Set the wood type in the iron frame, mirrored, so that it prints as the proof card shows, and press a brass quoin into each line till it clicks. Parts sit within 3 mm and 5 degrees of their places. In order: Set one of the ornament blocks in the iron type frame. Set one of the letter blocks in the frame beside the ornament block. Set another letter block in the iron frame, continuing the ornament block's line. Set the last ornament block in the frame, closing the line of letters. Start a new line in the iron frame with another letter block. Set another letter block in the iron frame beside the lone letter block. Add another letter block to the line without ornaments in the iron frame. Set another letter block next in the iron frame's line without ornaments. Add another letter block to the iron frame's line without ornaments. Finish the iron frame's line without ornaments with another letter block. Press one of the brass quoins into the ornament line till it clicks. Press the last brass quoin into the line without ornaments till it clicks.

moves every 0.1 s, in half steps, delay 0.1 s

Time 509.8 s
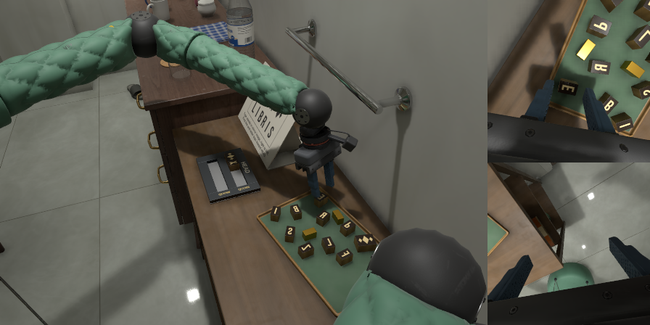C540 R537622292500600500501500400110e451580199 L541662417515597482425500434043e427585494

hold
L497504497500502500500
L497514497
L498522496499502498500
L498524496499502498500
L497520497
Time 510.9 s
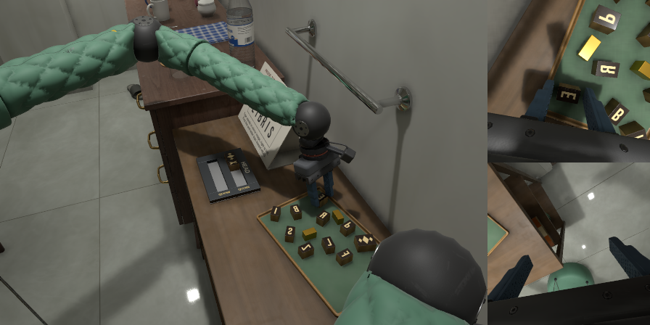C540 R537623292500600500501500400110e451580199 L541670416516597481424500435043e428588493

hold
hold
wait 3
L497484499
L496468500
L487446505502504499500
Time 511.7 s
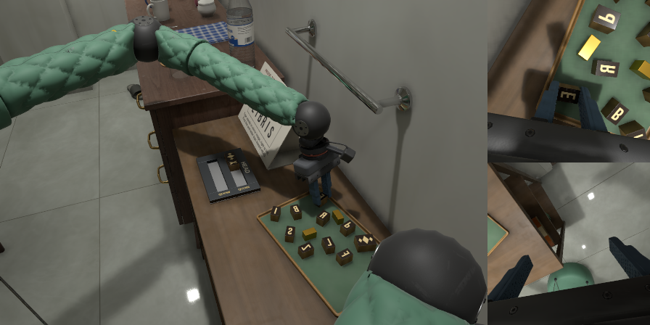C540 R537623292500600500501500400110e451580199 L541669417516597481424500435029e427587493

L473436513500506500500
L450444527499510503500e469484526
L429462538500516504500e456488535
L408480549500522504500e439502547
L395492556498526505500e428512551
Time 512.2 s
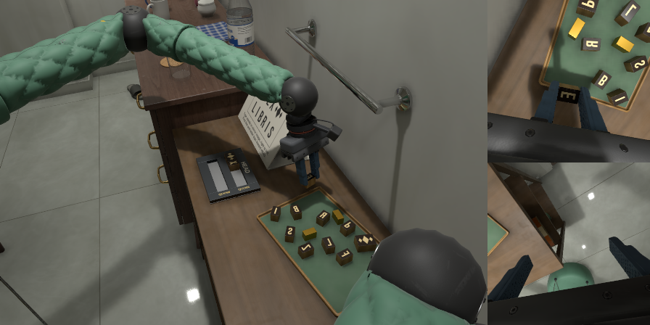C540 R537622292500600500501500400110e451580199 L531656422513597480419499441029e418582501

L389498561498526505500e418514553
L389498561499526507500e417512549
L389498561499524507500e418510542
L394498557498522505500e420510537
L409500548498516505500e433510527
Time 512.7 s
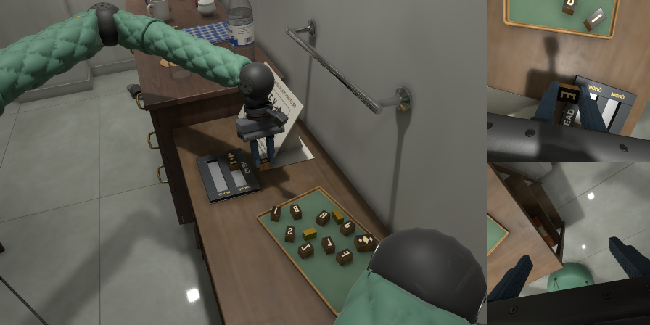C540 R537622292500600500501500400110e451579199 L503655438504597477408495462029e393584516

L427502539498512505500
L452518524
L475528512499502503500
L489528505
L496520502
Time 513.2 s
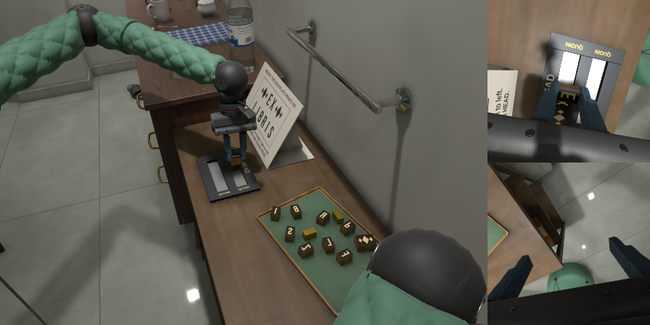C540 R537622292500600500501500400110e451580199 L486659447499597475405491471029e378587522

L497506499
hold
L497496499
hold
hold
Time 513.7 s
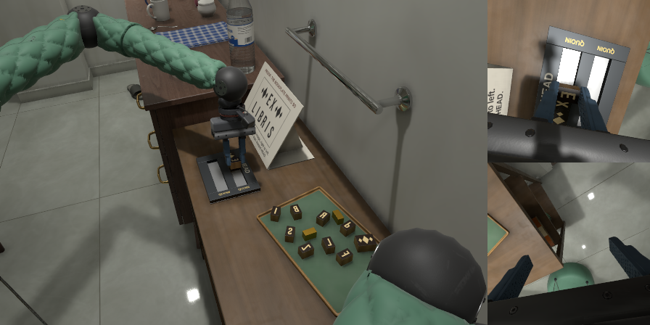C540 R537622292500600500501500400110e451580199 L486662448499597475405491470029e377587523

hold
L499496498
L500496496
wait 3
L496504502
L496510502
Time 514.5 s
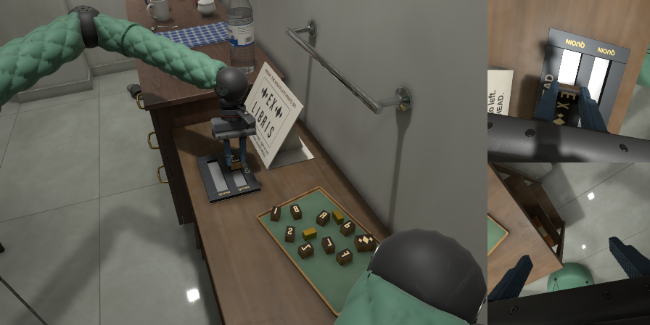C540 R537622292500600500501500400110e451580199 L486662447499597475405491470029e378587522

L496514502
L498512501
L498510501
L500506500
L501502502
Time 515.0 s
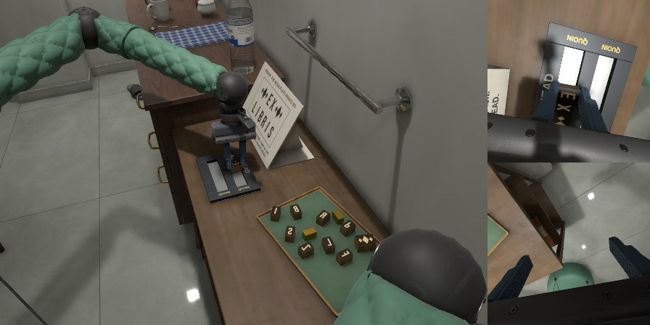C540 R537622292500600500501500400110e451580199 L486666448499597475405491471029e378588522

L503500501
L500502500502500495500
L498504501503500490500
L496506502504500488500
L494506502504500488500
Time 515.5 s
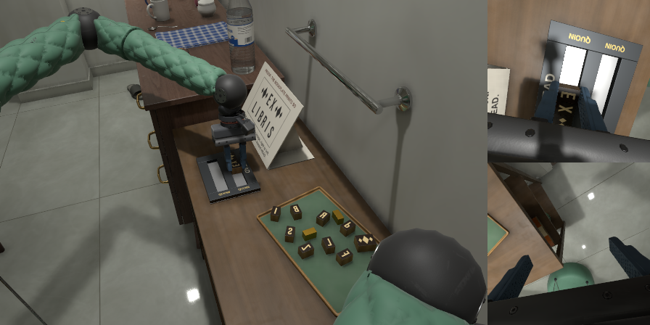C540 R537622292500600500501500400110e451580199 L486668449502597476405494471029e376589523

L496504502
L496502502
hold
hold
hold
L497498499502500499514
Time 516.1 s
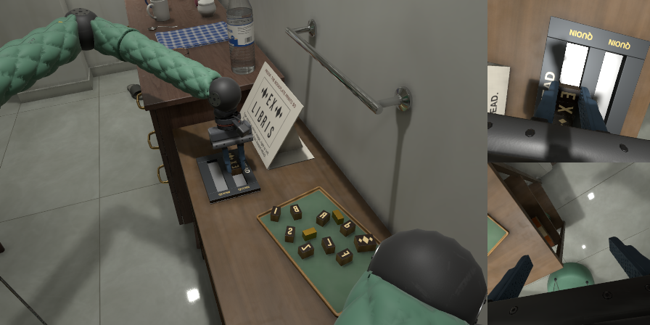C540 R537622292500600500501500400110e451580199 L486670449507597477404500471029e374590524

hold
hold
hold
L499492498
L501480497500498500500
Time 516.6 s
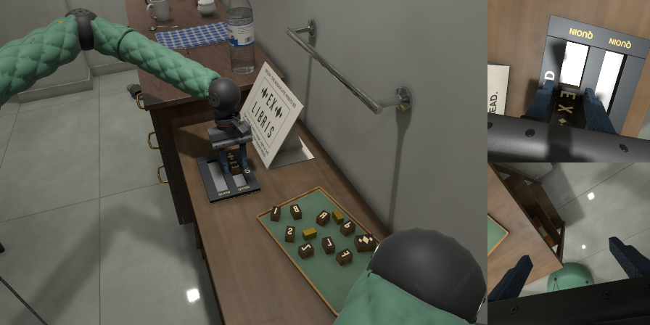C540 R537622292500600500501500400110e451580199 L485670449507597478404500471043e374590524

L504466494500496500500
L517454482500490500500e530488490
L534450467501480502500e550484484
L557462444503468501500e583482470
L576484428503458501500
